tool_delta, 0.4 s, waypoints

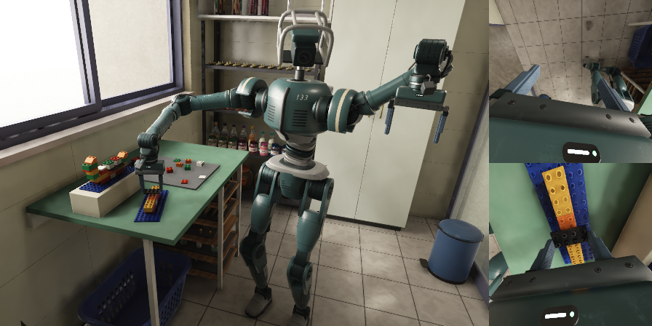R -361 603 1182, 0 100 1, -100 1 -7, 63. L 461 229 826, 0 100 0, -83 0 56, 110. Base. Camera 679, 1 37 93, 100 -4 0

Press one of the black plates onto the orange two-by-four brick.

R504500506500500499489 L500500500
